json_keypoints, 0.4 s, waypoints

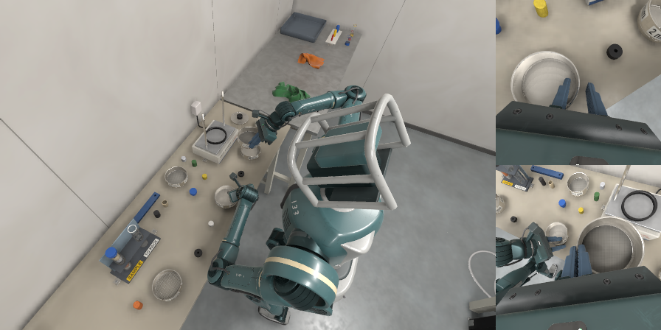R 386 -259 244, 47 34 -82, 57 -82 -2, 3. L 393 -133 31, 44 -37 -82, -65 -76 0, 30. Base. Camera 125 415 1085, 22 -55 -81, -90 -43 4
{"right": {"points": [329.7, -299.9, 342.4, 378.8, -249.3, 244.6, 392.3, -268.5, 244.2]}, "left": {"points": [340.7, -88.3, 129.7, 377.0, -152.2, 31.5, 409.4, -113.9, 31.4]}, "base": [0.0, 0.0, 0.000]}

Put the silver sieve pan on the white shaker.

{"right": {"points": [329.4, -299.8, 342.8, 379.7, -250.8, 245.0, 391.2, -267.2, 244.8]}, "left": {"points": [341.3, -87.5, 130.2, 386.5, -140.5, 32.0, 399.7, -125.1, 31.8]}, "base": [0.5, -0.3, 0.000]}
